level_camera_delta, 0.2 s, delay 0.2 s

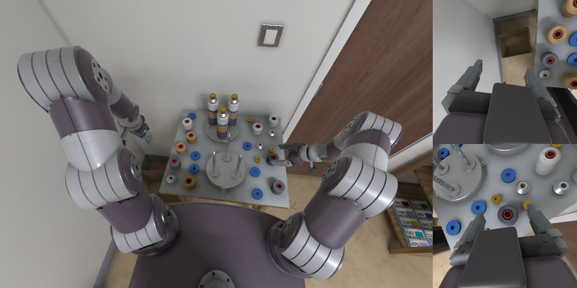R 299 747 421, -61 70 36, 52 1 86, 94. L -332 608 444, -23 93 27, 87 33 -38, 94. Base. Camera 839, 0 84 54, 100 0 0

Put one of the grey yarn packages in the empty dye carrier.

R500500500 L523587543514550481500 B500500500
